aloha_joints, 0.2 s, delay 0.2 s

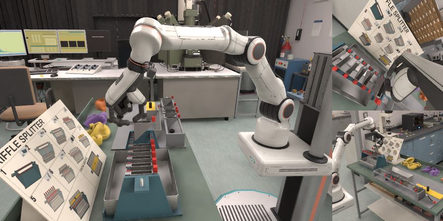R joints -26 36 53 -47 93 -9, 697 245 212, -27 -27 -92, 95 4 -30, 0, tips 24 56 155, 25 88 156, 9 64 89, -14 61 79, -31 59 72. Torso joints 415. Base. Camera 610 928 509, -3 -94 -35, -100 3 1
[-0.459, 0.624, 0.920, -0.827, 1.622, -0.159, 0.00, 0.024, 0.056, 0.155, 0.025, 0.088, 0.156, 0.009, 0.064, 0.089, -0.014, 0.061, 0.079, -0.031, 0.059, 0.072, 0.415, 0.000, 0.000, 0.000]

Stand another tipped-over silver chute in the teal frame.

[-0.454, 0.619, 1.010, -0.782, 1.517, -0.085, 0.00, 0.026, 0.064, 0.150, 0.026, 0.080, 0.153, 0.009, 0.064, 0.090, -0.014, 0.062, 0.079, -0.031, 0.059, 0.072, 0.415, 0.000, 0.000, 0.000]
